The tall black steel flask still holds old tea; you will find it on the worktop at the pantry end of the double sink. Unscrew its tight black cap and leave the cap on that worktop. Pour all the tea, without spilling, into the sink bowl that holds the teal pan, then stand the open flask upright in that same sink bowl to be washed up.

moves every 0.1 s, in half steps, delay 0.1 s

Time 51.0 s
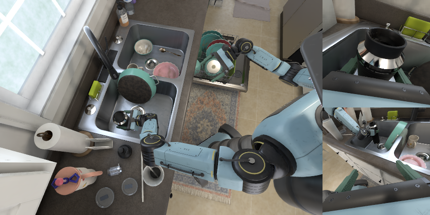C571 R555701367424553463456500590110e663691355 L430742313407534515516499599084e487662262

hold
hold
hold
hold
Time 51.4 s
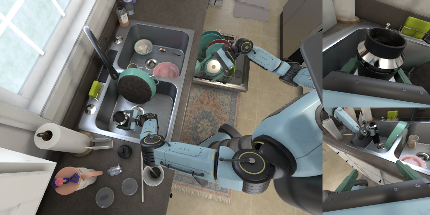C571 R555701367424553463456500590110e663691355 L430742313407534515516499599084e487662262

hold
L500504500
L500506500
L500498500
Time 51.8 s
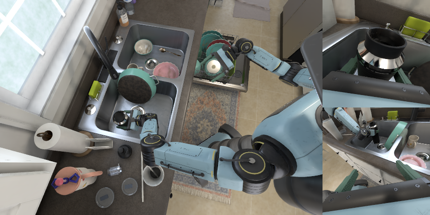C571 R556701367424553463456500590110e663691355 L430742313407534515516499599084e488662262

hold
hold
L500498500
hold
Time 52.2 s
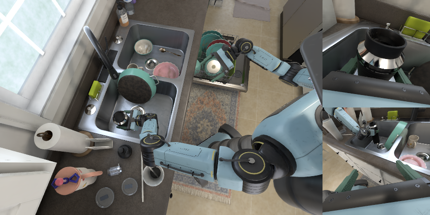C571 R555701367424553463456500590110e663691355 L430742313407535515516499599084e487662262

hold
hold
hold
hold
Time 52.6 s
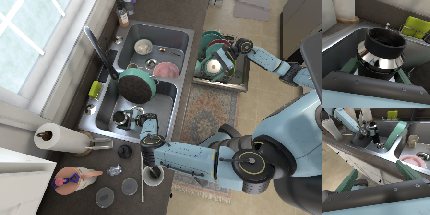C571 R555701367424553463456500590110e663691355 L430742313407535515516499599084e487662262

hold
hold
hold
hold
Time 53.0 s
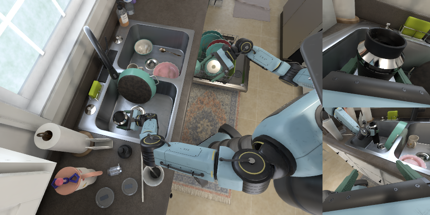C571 R555701367424553463456500590110e663691355 L430742313407535515516499599084e487662262

hold
hold
L500500500498500500522
hold
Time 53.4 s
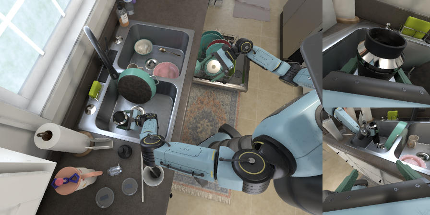C571 R555701367424553463456500590110e663691355 L430742313407534515516500599094e487662262

hold
hold
L502500500
L510490498
